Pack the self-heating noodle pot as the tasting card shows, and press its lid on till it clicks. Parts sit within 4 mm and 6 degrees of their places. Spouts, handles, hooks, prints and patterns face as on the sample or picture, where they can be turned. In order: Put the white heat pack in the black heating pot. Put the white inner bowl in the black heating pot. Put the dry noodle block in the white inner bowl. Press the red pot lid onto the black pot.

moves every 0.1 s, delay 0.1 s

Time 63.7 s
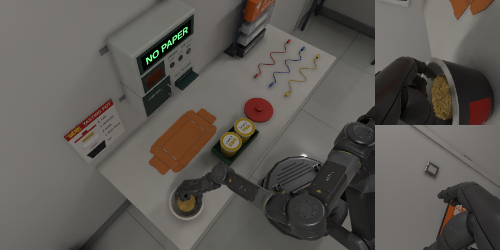C560 R659623483405498532531518593096t515488623i521606624m504606625r487607622l472604602e755665467 L498761311478582447593500463052t516499624i515408625m506456564r490458558l478459553e583683282

Lt500504500i500497500
Lt500502500m500500502r500501502l500501501
L501498501m500501506r500502503l501502503
L501492501
L501484500r500500502l500500502
L501477500m500500503r500500503l500500503
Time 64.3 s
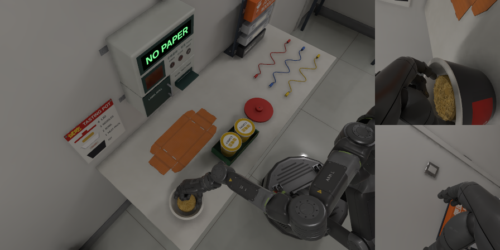C560 R659623483405499532531518593096t515488623i521606624m504606625r487607622l472604602e755665467 L498759311478582447593500463055t516501624i515405625m506457569r490460561l479461555e583682281

L501473503m500500503r500499503
L500473511500501500500m500500503r500500504
L500476521500503500500m500500502r500500502l501500502
L502477534500507500500m500500502r500500502
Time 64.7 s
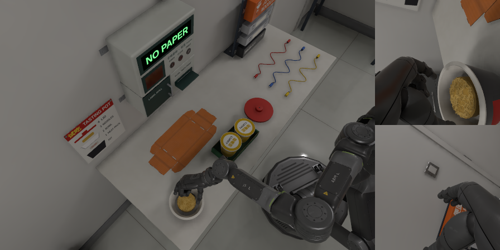C560 R659623483405498532531518593096t515488623i521606624m504606625r487607622l472604602e755665467 L498749314478582447592500462055t516501624i515405625m506457573r490459564l478461558e585680280

L506477542500511500500r500501501
L511479546499514500500l500500501e495502505
L516482548499516500500e495503505
L520485548500517500500e495502505
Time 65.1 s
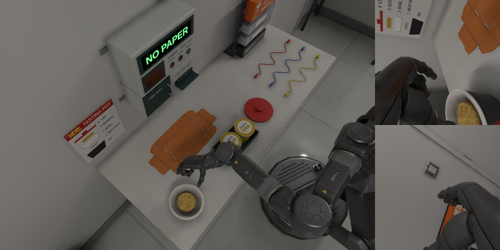C560 R659623483405499532531518593096t515488623i521606624m504606625r487607622l472604602e755665467 L501740332469582451584500446055t516501624i515405625m506457574r490460566l479461559e583679282

L523487546501516500500e495499505
L525491545500516500500e494501505
L526493545500516500500e493503506
L528494544500515500500
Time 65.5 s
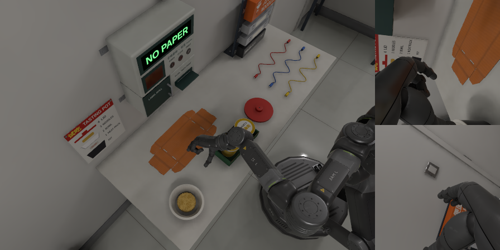C560 R659623483405498532531518593096t515488623i521606624m504606625r487607622l472604602e755665467 L510736352458582460569500427055t516501624i515405625m506457574r490460566l479461560e581680283

L530495544500515500500
L531496543500515500500
L532498542500515500500
L533500540500515500500
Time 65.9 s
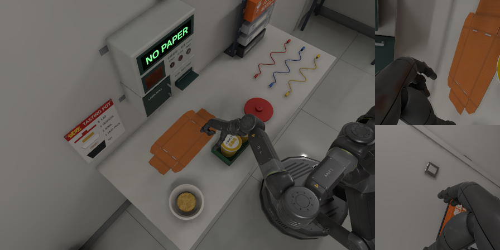C560 R659623483405499532531518593096t515488623i521606624m504606625r487607622l472604602e755665467 L523734371450582471551500414055t516501624i515405625m506457574r490460566l479461560e577681288

L534501540501515499500
L535502539501515499500
L536503539500515500500
L537504538500515500500
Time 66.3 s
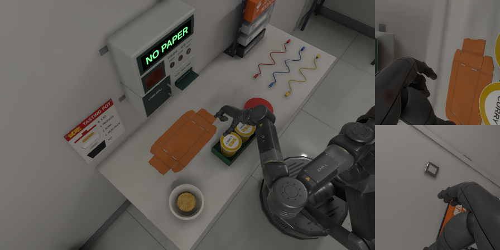C560 R659623483405499532531518593096t515488623i521606624m504606625r487607622l472604602e755665467 L537735389445582483530500405055t516501624i515405625m506457574r490460566l479461560e571682295

L536505536500515500500
L537506535500515500500
L539507535500516500500
L540508534500516500500
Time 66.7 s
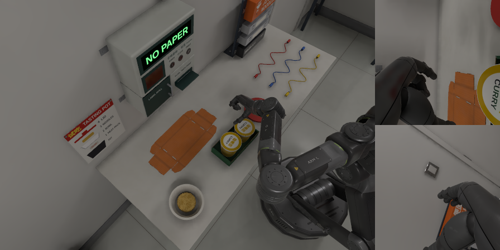C560 R659623483405499532531518593096t515488623i521606624m504606625r487607622l472604602e755665467 L553738405443582495508500400055t516501624i515405625m506457574r490460566l479461560e564685306

L540509532500516500500
L541511530500516500500
L541513529501516500500e491509533
L541514527501516500500
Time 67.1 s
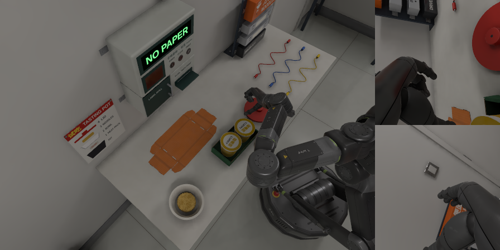C560 R659623484405499532531518593096t515488623i521606624m504606625r487607622l472604602e755665467 L570743419443582509484500401055t516501624i515405625m506457574r490460566l479461560e559690319

L542515524500516500500
L543519520500516499500
L540519517500516499500
L532517511500512500500
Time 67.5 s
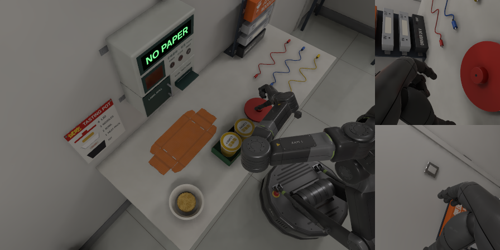C560 R659623484405499532531518593096t515488623i521606624m504606625r487607622l472604602e755665467 L588750429447582522461500408055t516501624i515405625m506457574r490460566l479461560e557695334

L524513506500508500500
L513506501500504500500
L504501500
hold
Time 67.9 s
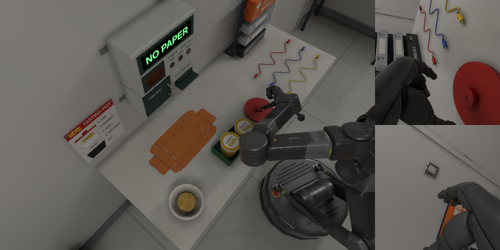C560 R659623484405499532531518593096t515488623i521606624m504606625r487607622l472604602e755665467 L597755432449582528452500412055t516501624i515405625m506457574r490460566l479461560e557700341

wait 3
L501499499
L501499498
hold
hold
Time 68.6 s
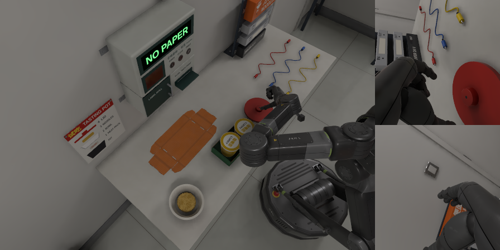C560 R659623484405499532531518593096t515488623i521606624m504606625r487607622l472604602e755665467 L596755432450582528452500412055t516501624i515405625m506457574r490460566l479461560e557700341

hold
L499507500t500493500i500506500
L498516501
L498524502i500506500e501507504
L497528503
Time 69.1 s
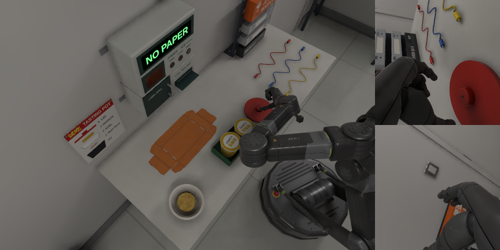C560 R659623484405499532531518593096t515488623i521606624m504606625r487607622l472604602e755665467 L596759432450582527452500412048t516496624i515410625m506457574r490460566l479461560e557701341

L497523503t499490500i500511500m500500499r500499499l500500499
L498517501t500497500i500503500m500499500r500499500l501500500
L498512501t500491500i500509500m500500499l500500499
L498510500t500503500i500497500m500500501r500500501l500500501
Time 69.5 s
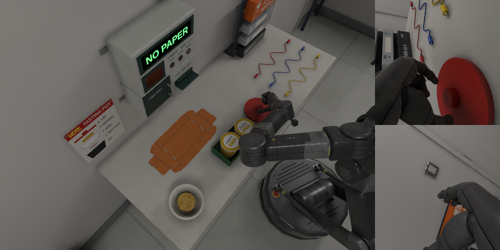C560 R659623484405499532531518593096t515488623i521606624m504606625r487607622l472604602e755665467 L594769433450582527452500412037t515489624i515418625m506457574r490460565l479461559e558705342

L500505500
hold
Lt500502500
hold
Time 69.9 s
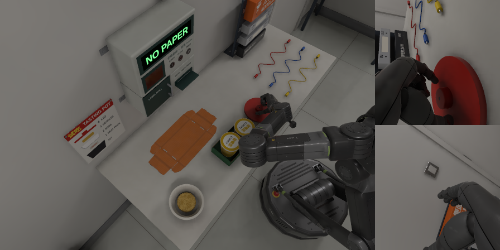C560 R659623484405499532531518593096t515488623i521606624m504606625r487607622l472604602e755665467 L594772433450582528452500412041t515492624i515415625m506457575r490460566l478461560e558706342

Lt500496500i500503500
L500499500t500494500i500505500
L500500500i500505500
Lt500496500i500505500
Lt500497500i500505500
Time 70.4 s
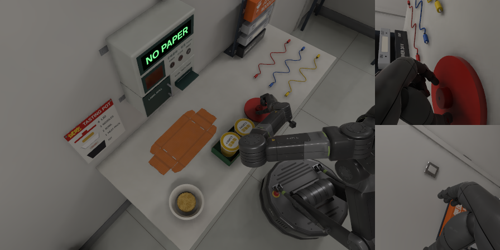C560 R659623484405499532531518593096t515488623i521606624m504606625r487607622l472604602e755665467 L594772433450582528452500412033t515487624i515420625m506457575r490460566l478461560e558706342

Lt500497500i500505500
Lt500496500i500505500
Lt500496500i500505500
Lt500496500i500504500
